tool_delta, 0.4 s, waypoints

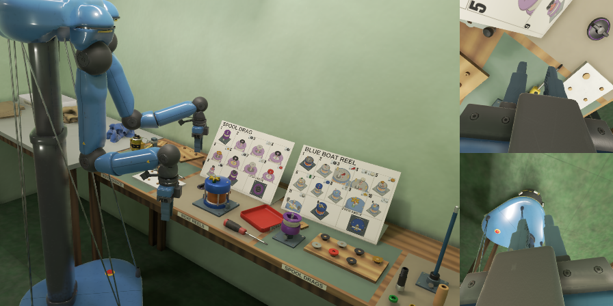R -158 733 1235, 0 100 0, -15 0 -99, 24. L -94 719 1861, 2 100 0, -17 1 -99, 28. Base. Camera 862, 3 36 93, 100 -8 0

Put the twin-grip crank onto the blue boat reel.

R500500500 L476431506500499434500 B500500500
